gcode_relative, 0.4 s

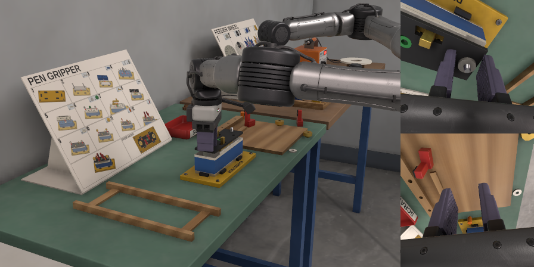R 429 -415 138, 0 0 -100, -95 32 0, 30. L 568 -48 91, 0 0 -100, 5 100 0, 30. Base. Camera 379 1118 518, 16 -93 -32, -99 -17 0

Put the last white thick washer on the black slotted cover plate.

T1 G91 G1 X-5.4 Y10.3 Z-6.5 A0.0 B-0.1 C-6.0 S34.0
T2 G91 G1 X3.4 Y9.6 Z22.4 A0.0 B0.0 C0.0 S27.7
